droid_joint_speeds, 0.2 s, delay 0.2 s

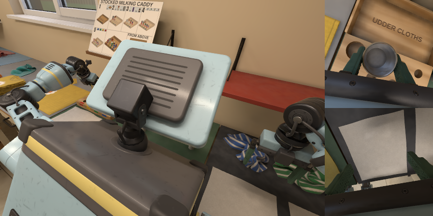R joints 158 71 -90 124 -62 109 -122, 373 -327 204, 0 0 -100, 0 -100 0, 110. L joints 142 86 -92 86 -95 75 10, 535 628 135, 50 8 -86, 16 -99 0, 55. Torso joints 285. Base. Camera -35 -173 607, 72 39 -57, 50 -86 5

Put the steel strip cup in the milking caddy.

[0.00, 0.00, 0.00, 0.00, 0.00, 0.00, 0.00, 0.00, -0.14, -0.05, -0.01, -0.41, 0.14, -0.16, -0.37, 0.59, 0.000, 0.000, 0.000, 0.00]
